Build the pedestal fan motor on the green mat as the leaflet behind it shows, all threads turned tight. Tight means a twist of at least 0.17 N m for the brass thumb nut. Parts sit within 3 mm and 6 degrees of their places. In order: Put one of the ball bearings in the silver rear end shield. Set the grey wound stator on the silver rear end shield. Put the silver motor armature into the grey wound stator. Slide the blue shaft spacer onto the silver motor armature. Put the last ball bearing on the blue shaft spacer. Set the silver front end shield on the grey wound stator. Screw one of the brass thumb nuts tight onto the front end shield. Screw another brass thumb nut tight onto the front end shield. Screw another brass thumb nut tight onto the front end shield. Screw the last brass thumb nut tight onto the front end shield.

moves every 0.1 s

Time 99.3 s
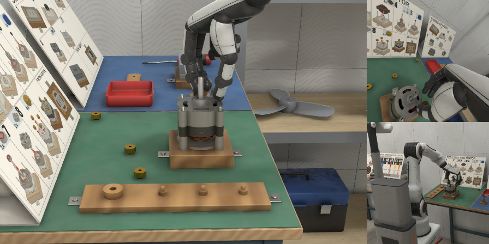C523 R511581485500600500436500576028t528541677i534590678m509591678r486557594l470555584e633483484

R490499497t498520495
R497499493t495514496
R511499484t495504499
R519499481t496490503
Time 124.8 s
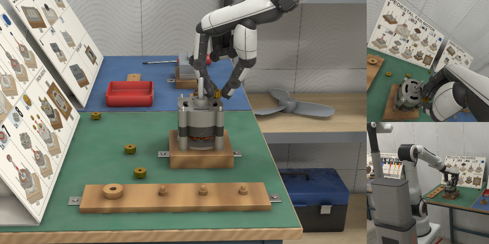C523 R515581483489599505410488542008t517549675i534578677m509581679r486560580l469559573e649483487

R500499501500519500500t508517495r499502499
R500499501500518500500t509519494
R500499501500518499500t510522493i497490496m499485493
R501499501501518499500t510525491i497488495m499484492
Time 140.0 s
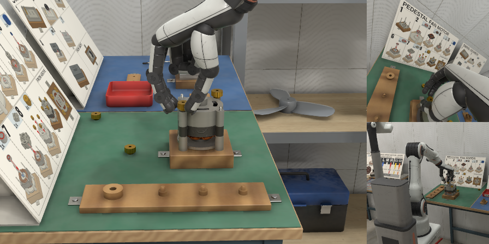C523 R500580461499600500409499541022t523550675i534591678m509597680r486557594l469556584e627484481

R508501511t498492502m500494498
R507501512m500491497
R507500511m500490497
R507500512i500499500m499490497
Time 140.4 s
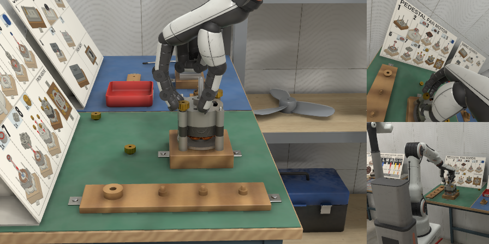C523 R502581465500600500409500540030t521542677i535595678m509593678r486557594l469556584e630484482

R507500513i499496500
R506501513i498492499m500499500
R494500512i498490498m500503501
R478500511i498489498m500504502
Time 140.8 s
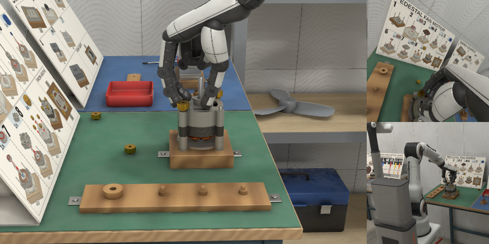C523 R502581470500600500409500541026t521542677i534592678m509587677r486557594l469556584e631483483

R477500504i499495499m500503501
R488500497i500501500
R496499492t501501499i501504500
R496499490t504503499
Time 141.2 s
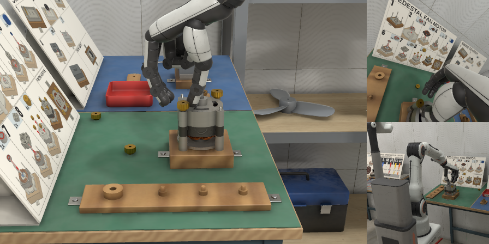C523 R496581470501600500409501541029t516539677i533589678m509590678r486557594l469556584e624485482

R495499489t507504499
R495499489t509507499
R494499489t511510499
R495498489t510513498
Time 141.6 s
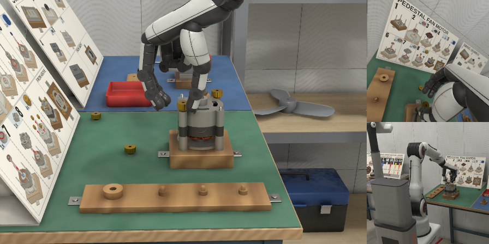C523 R494581465501600500409500541034t522535677i534591678m509590678r486557594l469556584e622485481

R508499489t505513498
R523499489t501507499
R524499495t497498501
R513499505t495495501
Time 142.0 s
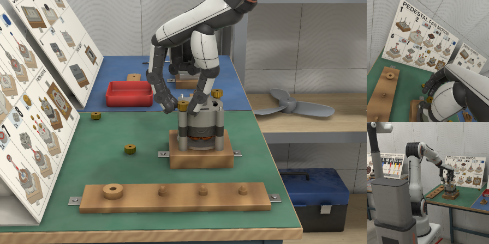C523 R500580461499600500409499541025t526547676i534591678m509596680r486557594l469556584e627484481

R508501511
R507501512m500491497
R507499511m500491497
R507499512m499490496
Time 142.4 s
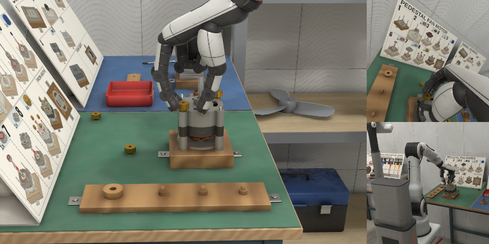C523 R502581465499600500408500540031t522542677i534593678m511597680r486557594l469556584e630484482

R508500514i499498500m498489496
R507500514i498494500m499496499
R494501513i498491499m500503501
R478500511i498489498
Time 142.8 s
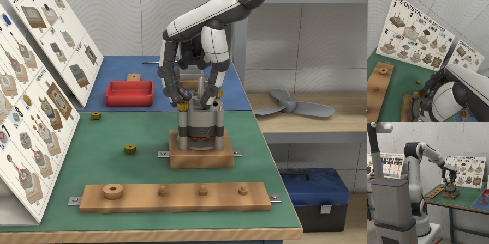C523 R502581470500600500409500541026t521542677i534592679m509588677r486557594l469556584e631483483

R477500504i499495499m500503501
R488499497i500501500
R496498492
R496499490i501503500
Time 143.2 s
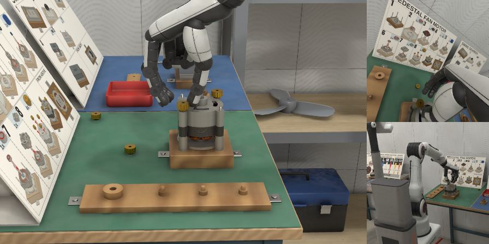C523 R496581470501600500409501541029t516539677i533589678m509590678r486557594l469556584e624485482

R495499489t507504500
R495499489t509507499
R494499489t511511499
R495499489t510513498
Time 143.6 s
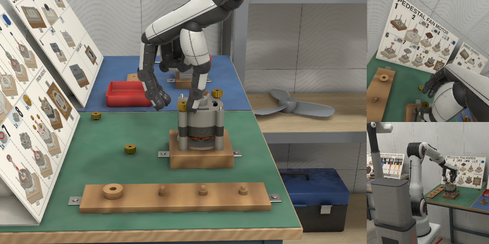C523 R494581465501600500409500541034t521535678i534591678m509590678r486557594l469556584e622485481

R507499489t506513497
R523499489t502508498
R524499496t497498500
R514499505t495495501
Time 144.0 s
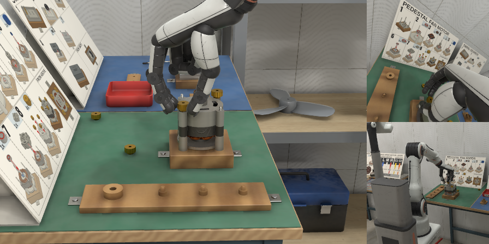C523 R500580461499600501409499541025t526548675i534591678m509596679r486557594l469556584e627484481

R508501510
R507501511m500491497
R507499511m500490497
R507499513m499490497
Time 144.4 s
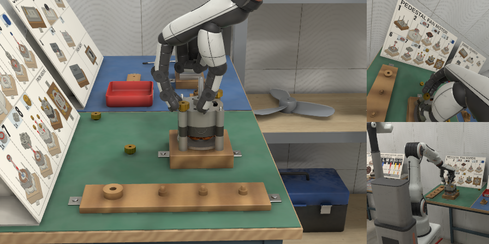C523 R502581465499600500408499540031t522543676i534593678m510597680r486557594l469556584e630484482

R508500515m498489497
R506500513i498493499m499498500
R493501512i497490499m500503501
R478500511i498490498
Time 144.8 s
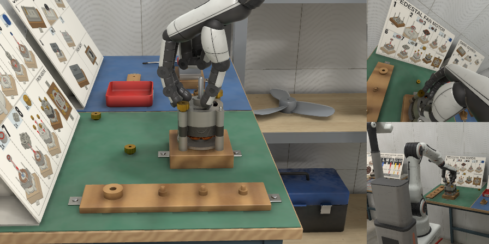C523 R502581470500600500409500541026t522543676i534592679m508588677r486557594l469556584e631483483

R477500504m501503501
R488499496i501501500
R496498492t501501500i501503500m500501500
R496499490i501503501
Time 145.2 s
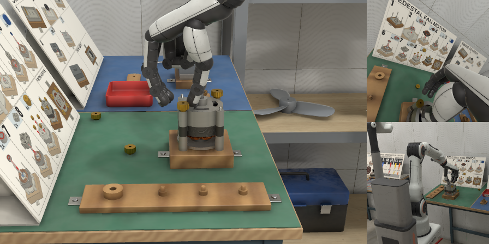C523 R496581470501600500409501541029t516539676i534589678m509591678r486557594l469556584e624485482

R497499492t507504500
Rt509507500
Rt510509500
Rt511511499
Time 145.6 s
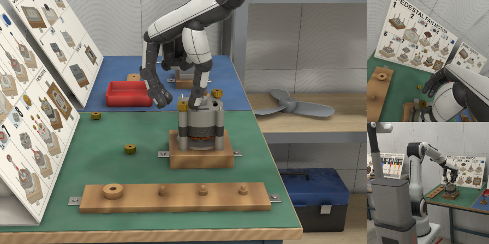C523 R495581468501600500409501541035t517535678i534591678m509591678r486557594l469556584e624485481

Rt510513498
Rt510515498
Rt508516497
R497499500t508518496
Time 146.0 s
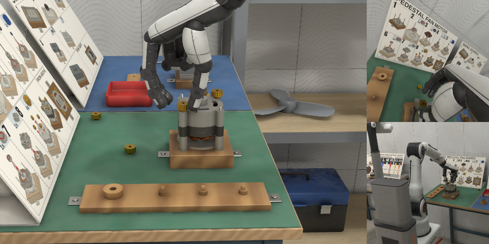C523 R496581468501600500409501541035t522535678i534591678m509591678r486557594l469556584e624485481

R496499498t506519496
R494499495t505520495
R493499493t504521495
R494498493t500519495
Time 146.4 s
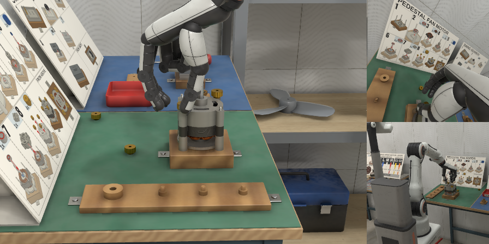C523 R494581465501600500409500541024t529546676i534591678m509591678r486557594l469556584e622485481

R504499492t496512497
R520499488t495500500
R525498492t495489503
R517498502t496486503
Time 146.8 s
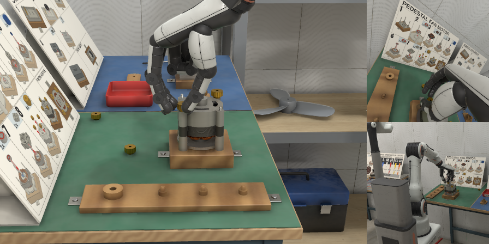C523 R499580461500600501409499541018t524553674i534591678m509595679r486557594l469556584e627484481

R509500509m500496499
R507501512m499492498
R507500512t499498501m499490498
R507500511m499491497
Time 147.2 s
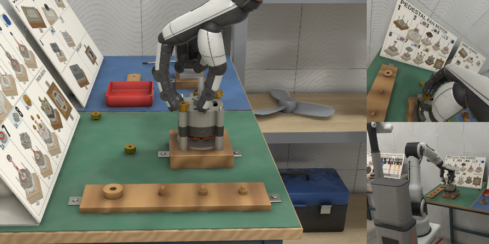C523 R502581465500600500409500540029t522543676i535594679m509593679r486557594l469556584e630484482

R507500512i499497499m500493497
R507501513i498493498m500499499
R498501513i497490498m500503501
R482500512i497489497
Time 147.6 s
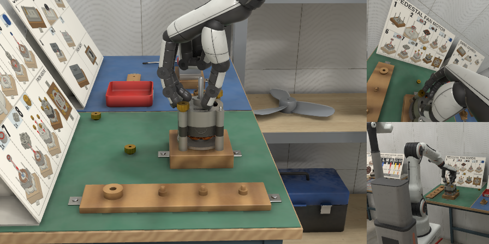C523 R503581470500600500409500541027t521542677i534594679m508588677r486557594l469556584e631483483

R476499507i498492498
R485499499i500501500
R494499492i501503501
R496499490i501504501
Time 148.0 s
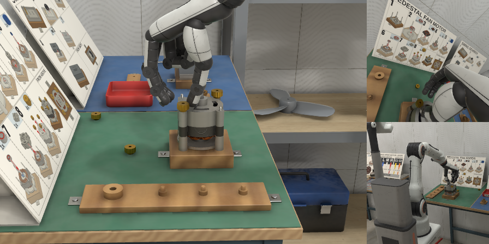C523 R496581470501600500409501541029t516539677i533589677m508590678r486557594l469556584e624485482

R496499489t507504499
R495499489t509506499
R494499489t511509498
R494499488t513512498
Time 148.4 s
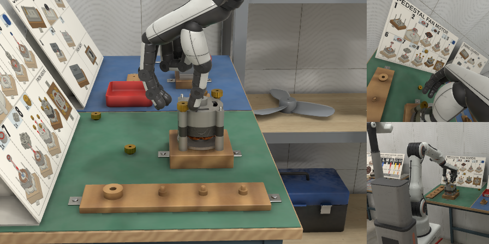C523 R494581466501600500409501541036t518533678i533591678m508590678r486557594l469556584e623485481

R502499489t510515498
R519499488t504511498
R525498492t497499500
R517498502t495495501
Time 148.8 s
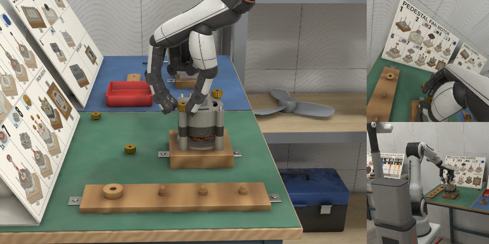C523 R499580461500600501409499541024t527548675i533591678m509595679r486557594l469556584e626484481

R509500510t495494501
R507501513t497497501m500491497
R508501512m500490497
R507499511m500491497
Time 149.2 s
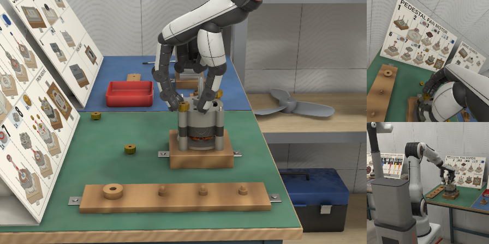C523 R502581465500600500408500540030t521542677i534593678m509594679r486557594l469556584e630484482

R507500513
R507500514i498494499m500494498
R499500514i498490498m500501501
R482500512i498489498m500504502
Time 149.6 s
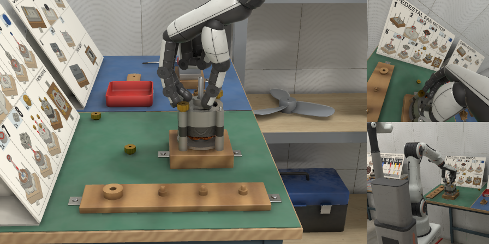C523 R503580470500600500409500541027t521542677i534594679m509586676r486557594l469556584e631483483

R476500507i499492498
R484500499i500499500
R494499493i501503501m500501500
R496499490
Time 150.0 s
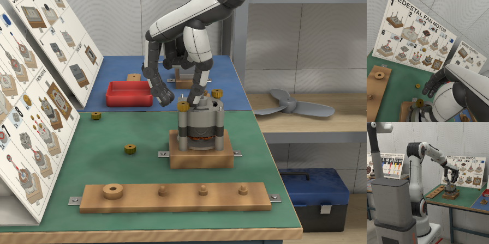C523 R496581470501600500409501541029t516539677i533588678m509590678r486557594l469556584e625485482

R495499489t506504500
R495499488t510505500i500501500
R495499488t512508499
R494499488t514511499
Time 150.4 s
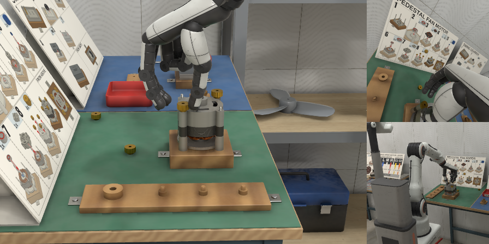C523 R495581466501600500409501541036t516533678i534591678m509591678r486557594l469556584e623485481

R501498488t513514498
R519499488t505510498
R525499493t497500500
R517499503t494496501
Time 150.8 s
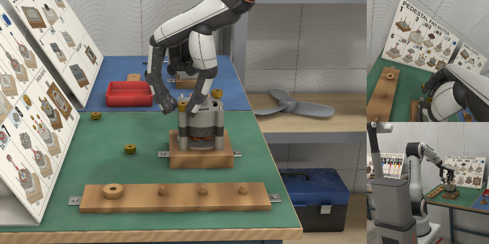C523 R499581461500600501409499541025t527547676i534591678m509595679r486557594l469556584e626484481

R509500509t494495501
R507501512m499491497
R507500511m499490497
R507499512m499490497
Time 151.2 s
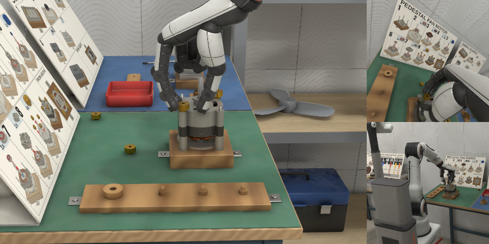C523 R502581465500600500408500540030t522542677i534593679m509595679r486557594l469556584e630484482

R508500513m499491497
R507500513i498494499m500498499
R498500513i497490498m501503501
R482500512i498489497
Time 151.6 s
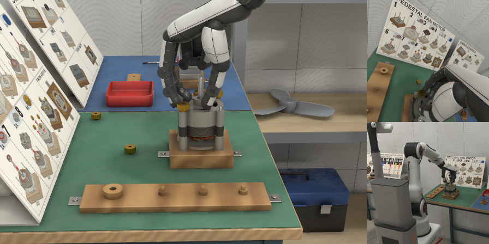C523 R503581470500600500409500541027t522542677i534594679m509588677r486557594l469556584e631483483

R476500507i499492498m500503501
R485499499i501500500
R494498493i501503501
R496499490
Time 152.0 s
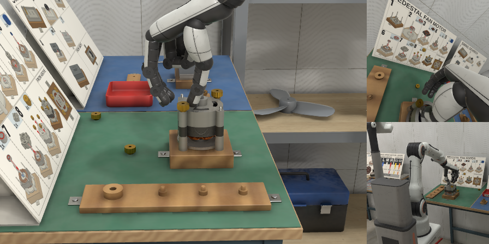C523 R496581470501600500409501541029t517539677i534589678m509590678r486557594l469556584e625485482

R496499491t506504499
Rt509505499
Rt511508499
Rt512510499
Rt513511499
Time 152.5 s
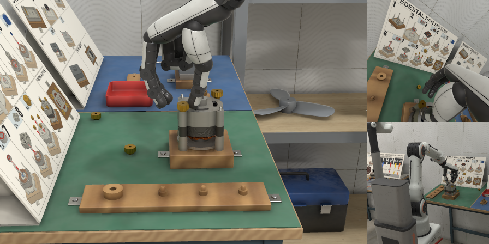C523 R495581469501600501409501540033t515536677i534590678m509590678r486557594l469556584e624485481

R502498496t509508499i499499500m500499500
R509498493t507511498i499497499m500498499r500500498l501500498
R511498493500505501500t506514498i499496499m500496499r500500496l501501496
R506499496500513501500t503512498i500496499r500500496
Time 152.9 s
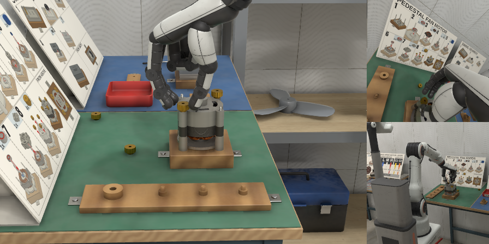C523 R498581466500600500410500543022t521545676i533588677m509588677r486557592l470556582e626484481

R502499499501516502500m500497499r500500496l501501496
R501500500503511504500t500496501i501503501m500502501r500500503l500499504
R502500500504507506500t501495501m500503501r500500503l500498504
R502501499505506506500t501495501
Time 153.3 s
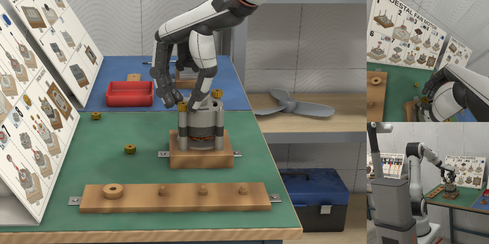C523 R499581466495600504419493558022t521544676i534588678m509588677r486557592l470556583e625485480

R502500499504505505500t501498501r500500502l500500501
Rt500500501
Rt500501500
hold
hold
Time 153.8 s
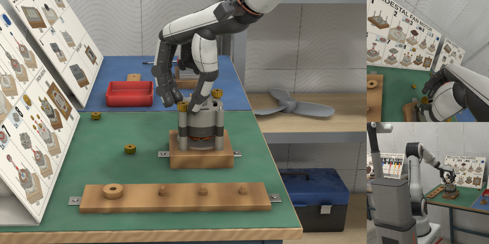C523 R499581466491599508422488561025t522543677i534589678m509589678r486557594l470555584e625485479

hold
Rt500504500i500498500m500498500
Rt500506500i500495500m500496500
Rm500496500
Rt500500499i500495500m500496500
Rt500499499i500495500m500496500
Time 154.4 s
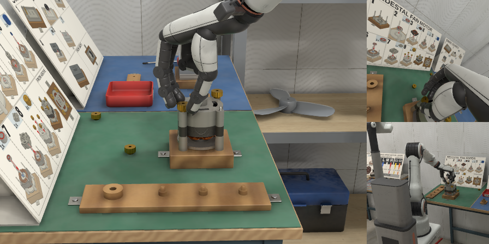C523 R499581466491599508422488561017t522546677i534584678m509585678r486557594l470555584e625485479

Ri500495500m500496500
Ri500495500m500496500
Ri499500500m500496500
Rm500496500
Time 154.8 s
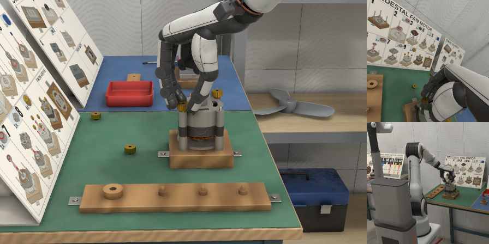C523 R499581466491599508422488561014t521545676i534581678m509580678r486557594l470555584e625485479

Rt500501500i499497499m501500500
Rt501512497i499491497m500496497r500500498l501500499
Rt502520494i498487496m499492495r500500496l501501496
R501500500500501500500t502521494m499491496r500500496
R501499500500507500500r500500496l501501496
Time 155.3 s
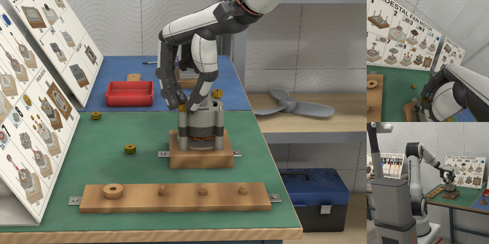C523 R499581466491599508422488561010t521547676i534579678m508579677r486557590l470556581e625485479

R501499500500514500500r500500496l501501497
R501500500500517500500t503520494i497488496m500490496r499500496l501501497
R501500500500517500500t504523492i497487495m499488494r499501496l500501497
R500500500500517499500t504520494i497488496m499489495r500501496l500500497
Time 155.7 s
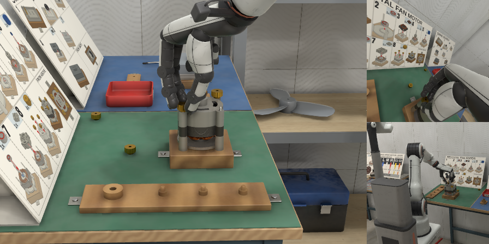C523 R499581466492599509438488578010t520548676i534579678m509580678r486557585l470558577e619487475

R500500501500516499500t505522493i497487495m499488494r500501496l500501497
R501500501500516500500t506526491i497486494m499487493r500501496l500501497
R501500501501517500500t507527490m499486493
R501500500501517499500t506524492i497488495m499487494r499502498l500501498
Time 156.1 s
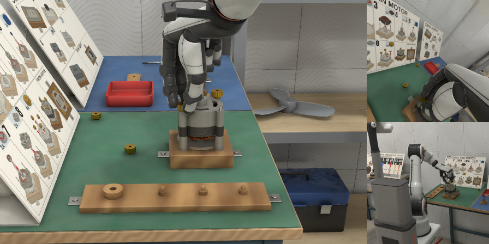C523 R498581466495599511459488590009t519548676i535577678m508579677r486558581l469559573e611490471

R501499500500517499500t507526491i496487495m500487494
R500499501500517500500t507526490i496486494m500486493r499502499
R500500501500516500500r500502499
R500500501500517499500
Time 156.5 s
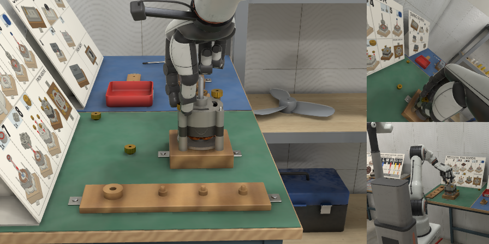C523 R498581466497599512480487597009t519549676i535578678m509580678r485560580l469560572e602495467

R500499501500517499500
R500499501500517500500
R501499501500516500500t509527491
R501499501500510500500
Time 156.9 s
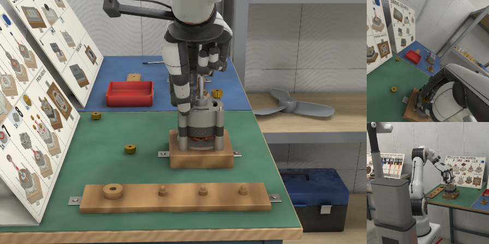C523 R498581466501599513507487599009t518548675i535577677m509580678r486561579l469559572e594501465

hold
Rt511527491m499485492
hold
hold
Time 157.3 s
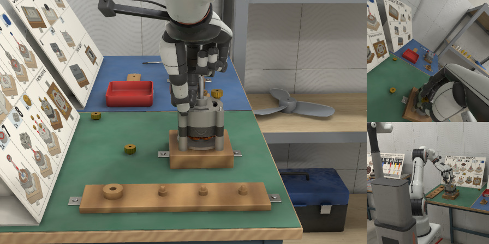C523 R498581466502599513510487599009t518548676i535577677m509580678r486561579l469559572e593501464

Rt506514496i497493498m500492497
R501498501499501500500t499500500i500499500m500500501
R501498503493501500500t500499500i500501500m500501500
R502498505488498501500t500499499i500501499m500501499
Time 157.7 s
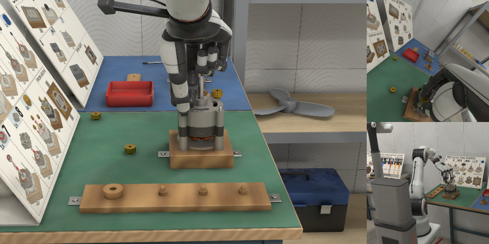C523 R498581466502600508510491599012t517546676i535578678m509581679r486561579l469559572e594501466

R502498504491483501500t501499499i500502499m500502499
R501497502496468500500t501499500i500503500m500503500
R501497501499461500500t502495500i501510500m500508500r500498505l501498504
R501498501499459501500t502495501i499509500l500498504
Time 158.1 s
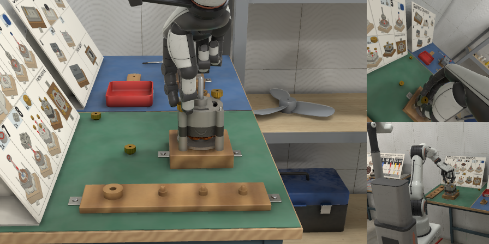C523 R498581467502600501471500596019t519544676i535583678m509585678r486561580l469559573e606492472

R501498501499459502500t502497501r500497509l501497508
R501498500500462502500t502501501i498502501r500499506l500499505
R502499499502473504500t501503500r500500505l500500504
R503499499504487506500t501503500r500500503l501500502
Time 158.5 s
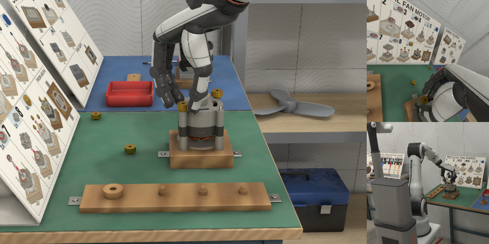C523 R498581467500600502427499568026t521542677i534590678m509590678r486558589l469557580e620486478

R503499498505493507500r500500503l501500502
R503500498504495507500r500500503l501500502
R502500499502497505500r500499502l500500502
Rr500499502
